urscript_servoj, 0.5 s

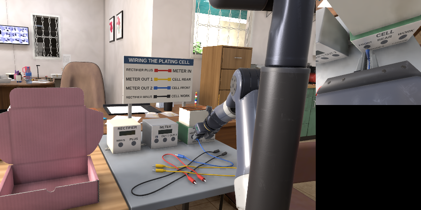R joints 26 33 78 41 30 -55, 658 -204 49, 75 1 -66, 2 -100 1, 11. Torso joints 218. Base. Camera -258 402 396, 90 -39 -18, -39 -92 3
servoj([0.4458, 0.5767, 1.3560, 0.7114, 0.5305, -0.9660])
rq_move(229)
set_torso([0.218])
set_base([0.000, 0.000, 0.0000])

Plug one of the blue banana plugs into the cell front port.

servoj([0.4326, 0.6108, 1.3024, 0.6808, 0.5370, -0.9255])
rq_move(255)
set_base([0.000, 0.000, 0.0001])
